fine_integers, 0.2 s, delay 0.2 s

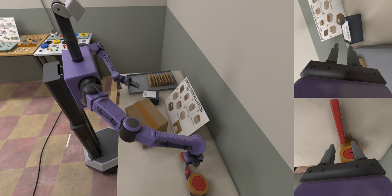R 455 -706 95, -5 -18 -98, 97 -24 0, 52. L 436 39 122, 71 -65 -25, 8 43 -90, 30. Base. Camera 102 -857 961, 30 63 -72, 91 -42 1
45478,-70565,9518,23814,18630,-2209,5230,43567,3932,12218,-4588,19964,-13087,3000,0,0,0

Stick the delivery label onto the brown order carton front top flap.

45493,-70562,9490,23818,18629,-2210,5230,41131,288,8341,-9993,17652,-14354,3000,-4,0,3
